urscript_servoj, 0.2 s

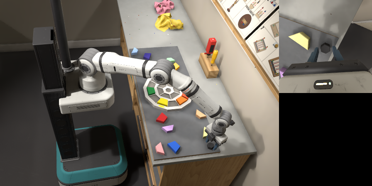R joints 36 71 52 0 58 -58, 647 -422 42, 0 0 -100, 38 -93 0, 47. Torso joints 524. Base. Camera 26 -1119 1311, 18 65 -74, 98 -20 6
servoj([0.6234, 1.2316, 0.9029, -0.0022, 1.0090, -1.0098])
rq_move(146)
set_torso([0.524])
set_base([0.000, 0.000, 0.0000])

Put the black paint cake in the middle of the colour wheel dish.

servoj([0.6233, 1.2424, 0.8942, -0.0023, 1.0077, -1.0097])
rq_move(239)
set_base([0.000, 0.000, 0.0002])
